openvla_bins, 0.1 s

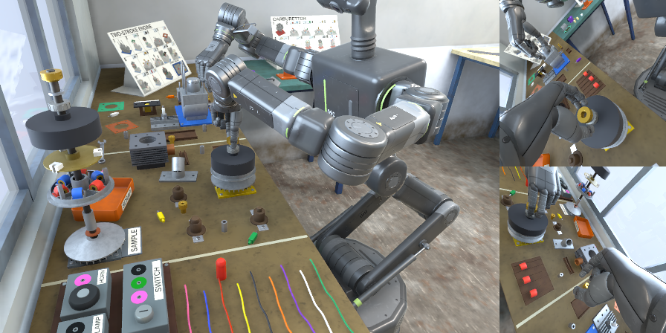R -112 -250 1131, -2 87 50, -63 38 -68, 11, tips 15 28 124, 15 65 125, 6 43 74, -10 40 66, -21 39 59. L -43 -72 942, -1 87 50, 10 49 -86, 40, tips 15 -19 125, 24 -74 126, 6 -74 125, -10 -40 66, -22 -39 60. Base. Camera 555, 1 -87 -50

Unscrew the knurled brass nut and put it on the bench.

128 128 128 128 128 128 29 128 128 128 128 128 128 128 128 128 128 128 128 128 128 128 128 128 128 127 165 149 105 128 128 128 128 128 128 128 128 128 128 128 128 128 128 128 128 128 128
